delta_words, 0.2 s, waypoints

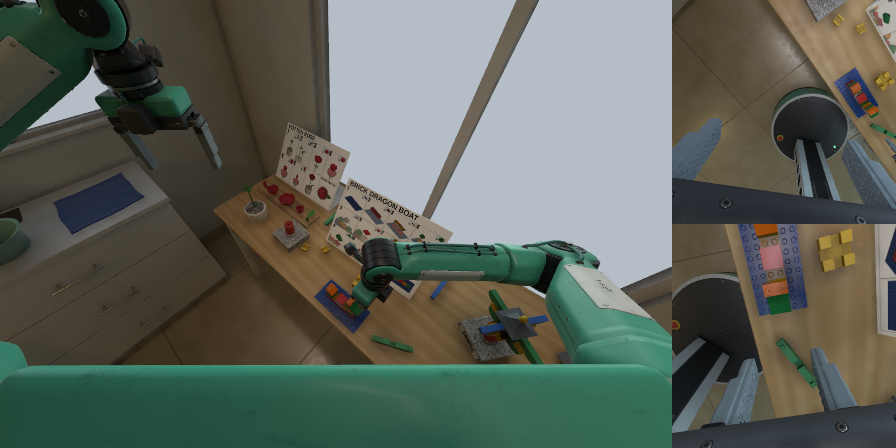R 91 604 235, 1 100 1, 67 -1 74, 48. L -286 248 358, 0 100 0, 100 0 0, 110. Base. Camera 826, 0 77 64, 100 0 0

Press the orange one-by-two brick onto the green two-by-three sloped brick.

R right 3 up 3 near 3 tipaway 0 L right 0 B500500500
